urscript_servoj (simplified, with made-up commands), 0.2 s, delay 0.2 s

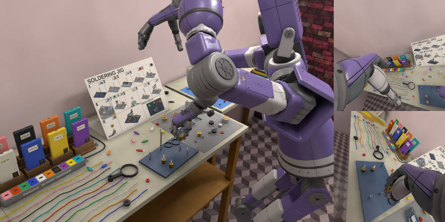R joints 86 40 -96 129 25 -78 81, 402 -47 84, -1 -1 -100, 97 26 -1, 8, tips 16 35 124, 24 57 125, 6 57 125, -10 42 57. L joints 137 34 -63 98 -97 111 -120, 464 111 541, 0 0 -100, -100 0 0, 96, tips 15 12 123, 21 -106 124, 4 -106 125, -13 -107 122. Torso joints 466. Base. Camera 281 1041 877, 14 -84 -52, -98 -19 3
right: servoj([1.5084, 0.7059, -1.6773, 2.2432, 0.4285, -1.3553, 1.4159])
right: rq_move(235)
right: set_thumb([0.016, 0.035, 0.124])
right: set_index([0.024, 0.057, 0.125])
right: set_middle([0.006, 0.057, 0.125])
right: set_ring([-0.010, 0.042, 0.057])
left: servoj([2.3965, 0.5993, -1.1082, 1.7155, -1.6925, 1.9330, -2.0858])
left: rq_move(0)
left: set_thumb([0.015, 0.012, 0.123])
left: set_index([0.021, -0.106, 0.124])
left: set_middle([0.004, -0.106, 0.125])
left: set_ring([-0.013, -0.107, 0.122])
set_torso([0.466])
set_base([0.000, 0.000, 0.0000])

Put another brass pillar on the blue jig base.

right: servoj([1.5000, 0.6941, -1.6823, 2.2246, 0.4173, -1.3362, 1.4119])
right: rq_move(255)
right: set_thumb([0.016, 0.041, 0.122])
right: set_index([0.023, 0.054, 0.124])
right: set_middle([0.006, 0.054, 0.124])
left: servoj([2.3973, 0.5991, -1.1076, 1.7148, -1.6919, 1.9335, -2.0856])
